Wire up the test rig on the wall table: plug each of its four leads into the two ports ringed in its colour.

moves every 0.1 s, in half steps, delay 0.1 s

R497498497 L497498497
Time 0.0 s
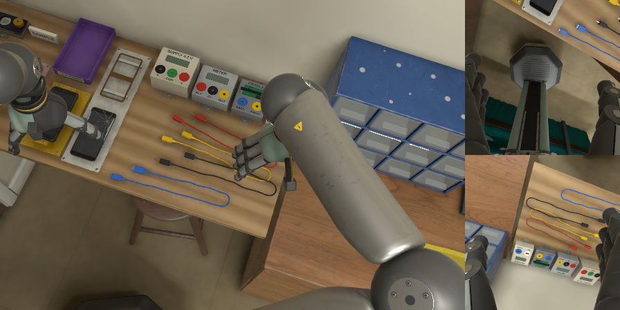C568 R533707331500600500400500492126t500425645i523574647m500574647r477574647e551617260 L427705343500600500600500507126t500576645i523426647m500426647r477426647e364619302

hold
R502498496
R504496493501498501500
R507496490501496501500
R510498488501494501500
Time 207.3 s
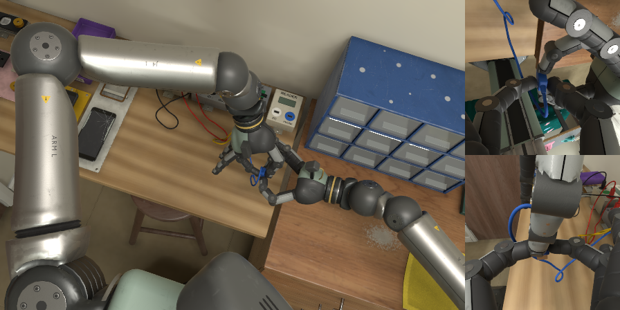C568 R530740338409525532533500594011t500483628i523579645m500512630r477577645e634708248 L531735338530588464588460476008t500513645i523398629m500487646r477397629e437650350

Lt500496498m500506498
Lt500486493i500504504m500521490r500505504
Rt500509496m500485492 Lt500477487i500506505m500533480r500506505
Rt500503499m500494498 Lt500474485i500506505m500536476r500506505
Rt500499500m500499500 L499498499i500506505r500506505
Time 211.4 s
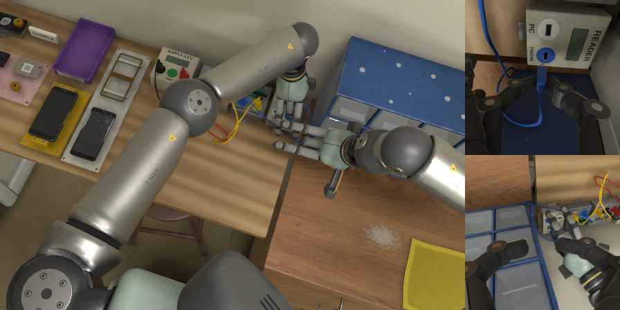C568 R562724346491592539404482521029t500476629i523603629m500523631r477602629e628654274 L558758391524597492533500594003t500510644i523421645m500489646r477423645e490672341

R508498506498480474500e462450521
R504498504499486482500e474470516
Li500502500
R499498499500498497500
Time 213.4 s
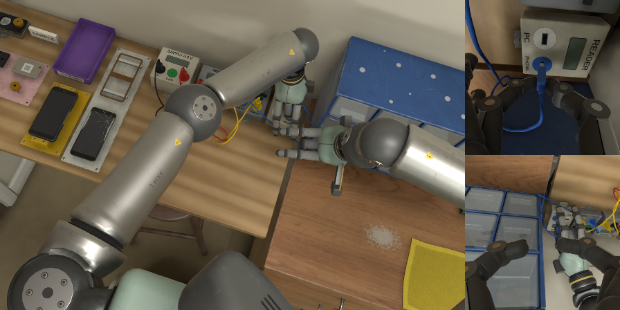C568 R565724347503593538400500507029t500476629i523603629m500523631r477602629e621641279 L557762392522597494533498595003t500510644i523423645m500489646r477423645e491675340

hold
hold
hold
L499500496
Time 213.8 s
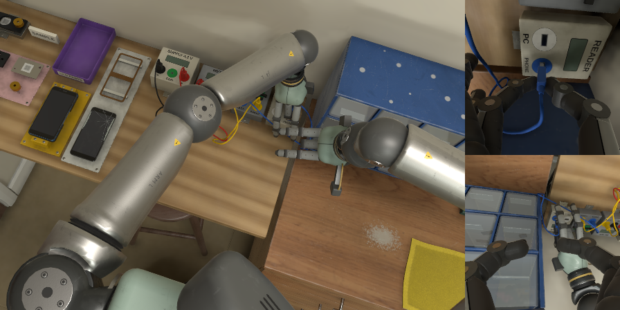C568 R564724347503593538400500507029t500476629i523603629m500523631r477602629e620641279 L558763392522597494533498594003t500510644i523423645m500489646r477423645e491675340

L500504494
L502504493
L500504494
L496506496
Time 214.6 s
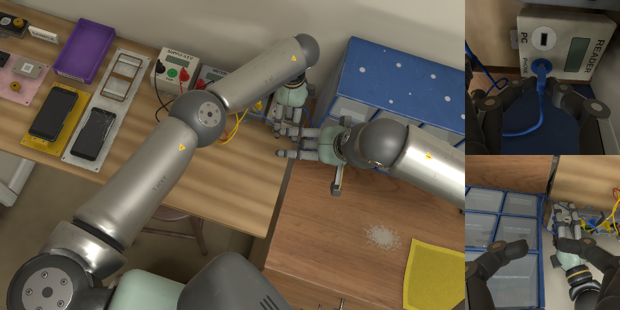C568 R564724347503593538400500507029t500476629i523603629m500523631r477602629e620641279 L558765392522597495533498594003t500510644i523423645m500489646r477423645e493677339

hold
hold
L493514496499500501500
L493518496
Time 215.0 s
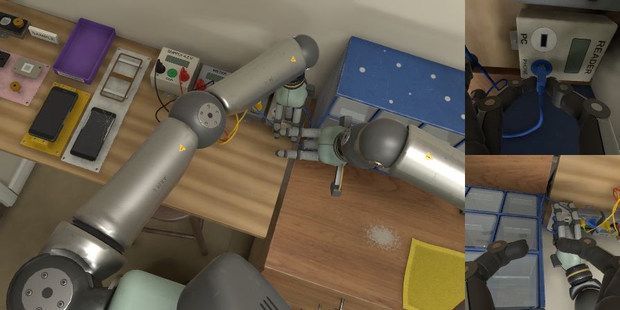C568 R564724347503593538400500507029t500476629i523603629m500523631r477602629e620641279 L558765392523597495533498594003t500510644i523423645m500489646r477423645e493677339

L495520494499500501500
L496518496
L497520494
Lt500477487m500536477
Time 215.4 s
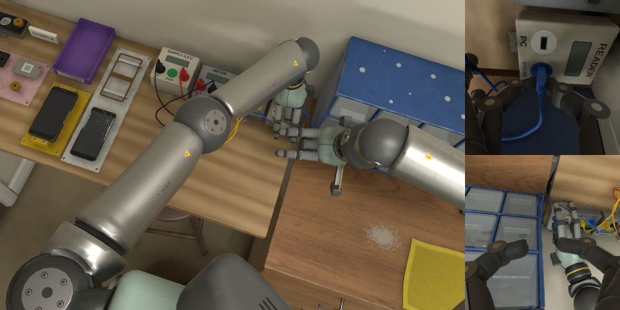C568 R564723347503593538400500507029t500476629i523603629m500523631r477602629e620641279 L558766392522597494533499595003t500509644i523423645m500489646r477423645e496679337

L496520493
hold
L493520493
L492520494
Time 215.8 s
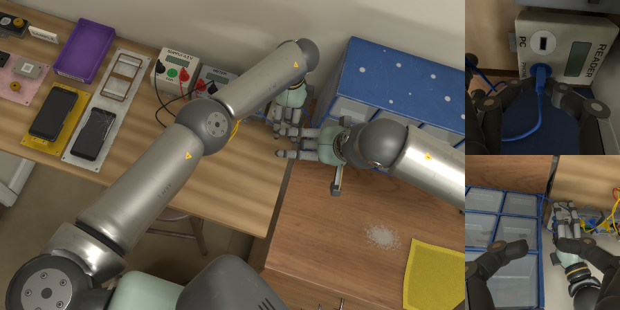C568 R564724347503593538400500507029t500476629i523603629m500523631r477602629e620641279 L558766392522597494533498595003t500509643i523423645m500488645r477423645e496680337

hold
hold
L493512493t500481490i500497499m500533481r500497499
L493504493t500496497i500490495m500515492r500489494
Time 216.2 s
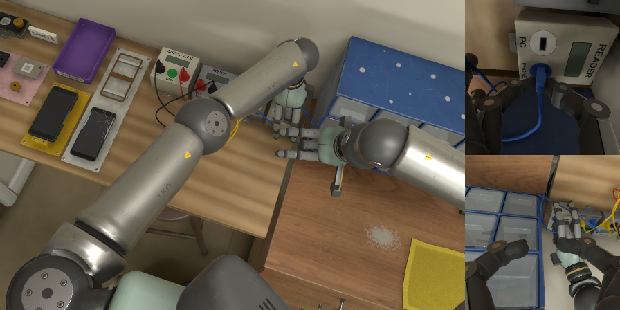C568 R564724347503593538400500507029t500476629i523603629m500523631r477602629e620641279 L558766392522597494533498594003t500509643i523423645m500488645r477422645e496679337

L495500494t500513501i500482490m500493500r500479487
L493494496t500519502m500485501r500483489
L496478496t500520502i500487491m500483502r500488492
L495464494t500512501i500490492m500488501r500493495
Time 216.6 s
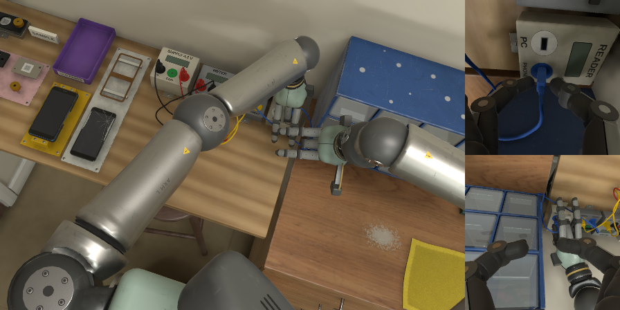C568 R565724348503593538400500507029t500476629i523603629m500523631r477602629e620641279 L558766392522597493533499594024t500521644i523406636m500480646r477404634e495678338

L492458491509498497500t500505500m500496500r500495496e449464534
L493452490517500495500e418454550
L493446490523500492500
L495446486529500490500r500498498
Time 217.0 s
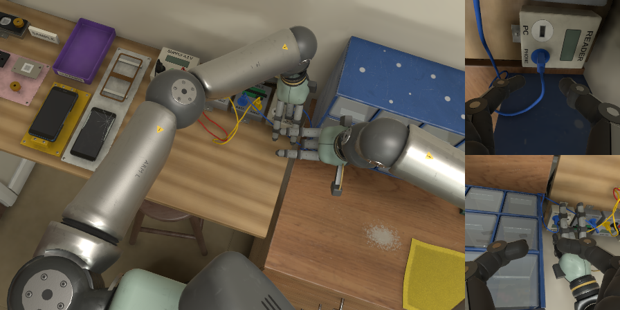C568 R564724347503593538400500507029t500476629i523603629m500523631r477602629e620641279 L558756391524597502532490594039t500529645i523398629m500472646r477399631e484670344

L496440484536502486500
L488438481537498487500
L461436476530482485500
L433438472518468484500
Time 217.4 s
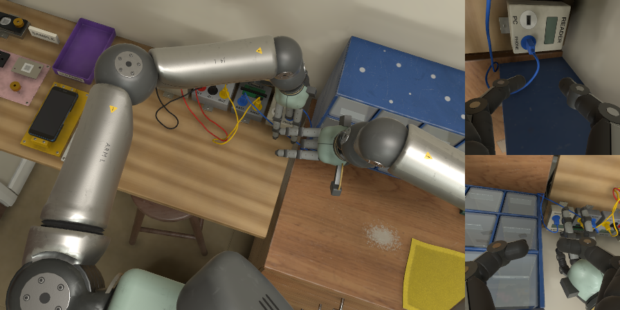C568 R564724347503593538400500507029t500476629i523603629m500523631r477602629e620641279 L556743389532591527527463589039t500529645i523398629m500472646r477399631e465662351

L406454473498456483500
L393468474484448485500e408490501
L389476475476444486500e411492496
L391476474475444485500e413498491
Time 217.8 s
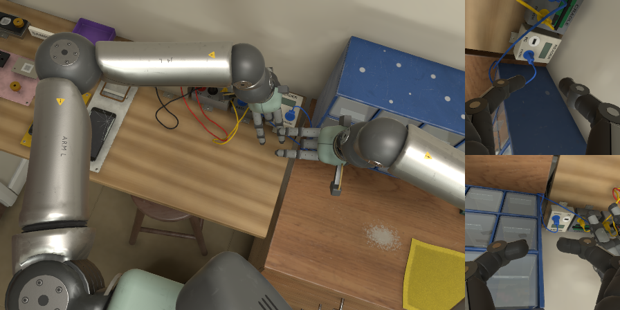C568 R564723347503593538400500507029t500476629i523603629m500523631r477602629e621641279 L536734384532587537491464593039t500529645i523398629m500472646r477399631e443659352

L391476474476442486500e413496486
L391476474478442488500e420482479
L388476474478442488500e418472470
L393476474481444488500e422462463
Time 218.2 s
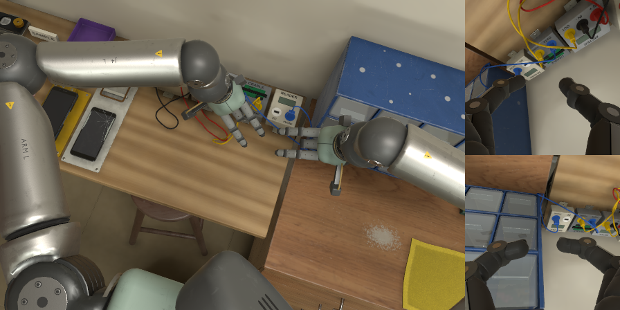C568 R564724348503593538400500507029t500476629i523603629m500523631r477602629e621641279 L512729379526590534449483584039t500529645i523398629m500472646r477399631e423656349

L405478477482448489500e431460461
L419482480483456491500e442472464
L440486485487468495500
L462492489492480497500
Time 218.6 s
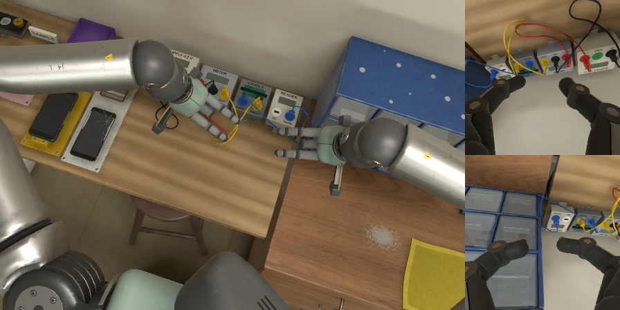C568 R564723347503593538400500507029t500476629i523603629m500523631r477602629e620641279 L492724374522592532421498562039t500529645i523398629m500472646r477399631e406649340

L483494494496490498500
hold
hold
hold
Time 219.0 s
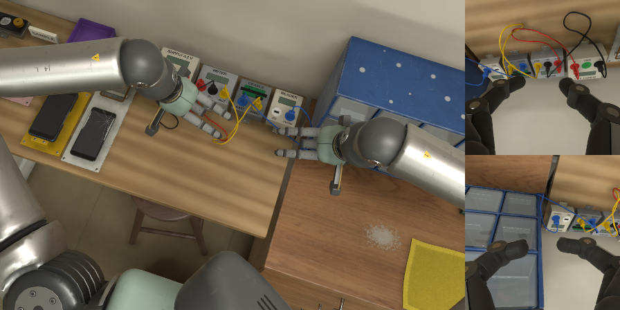C568 R564724348503593538400500507029t500476629i523603629m500523631r477602629e620641279 L488724374521593531417500556039t500529645i523398629m500472646r477399631e402649338

hold
hold
L503500500
L506500500
hold
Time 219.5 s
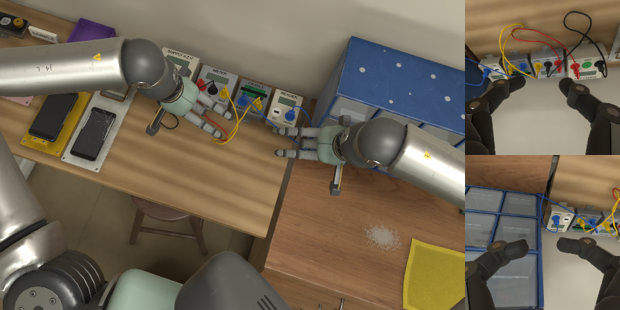C568 R564724348503593538400500507029t500476629i523603629m500523631r477602629e620641279 L489724374521593531417500556039t500529645i523398629m500472646r477399631e402649338

hold
hold
hold
hold
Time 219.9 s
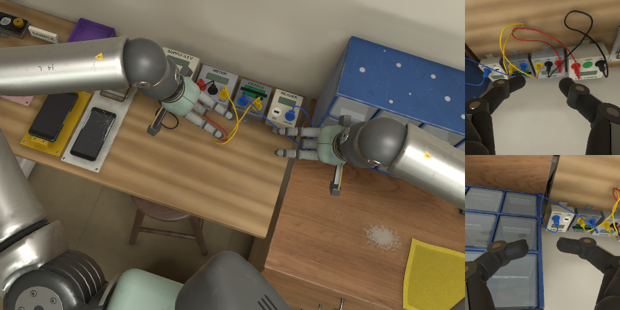C568 R564724348503593538400500507029t500476629i523603629m500523631r477602629e620641279 L489724374521593531417500557039t500529645i523398629m500472646r477399631e403649338

hold
hold
hold
hold
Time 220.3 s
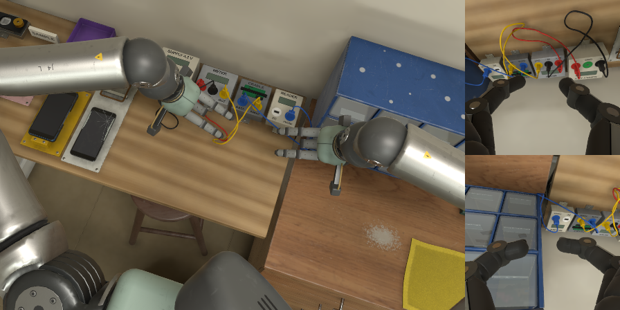C568 R564724348503593538400500507029t500476629i523603629m500523631r477602629e620641279 L489724374521593531418500557039t500529645i523398629m500472646r477399631e403649338

done
